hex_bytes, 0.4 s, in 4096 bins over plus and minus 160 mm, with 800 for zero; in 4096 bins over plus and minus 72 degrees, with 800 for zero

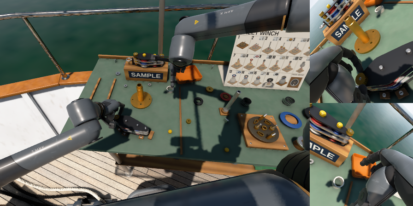R 93 446 482, 0 100 0, 26 0 97, 71, tips 17 -13 122, 29 105 124, 6 44 75, -13 40 67. L -174 552 319, -2 100 -1, -29 -2 -96, 14, tips 17 -25 108, 26 -68 109, 6 -44 68, -13 -41 60. Base. Head -10 54. Camera 610, 0 81 59, 100 0 0

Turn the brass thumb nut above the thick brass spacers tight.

80080080080080080043B8008008008008008008008008008008008007F58217F980D7F333FEA180C7C77E780483E7E8800805821804806823800800800800800
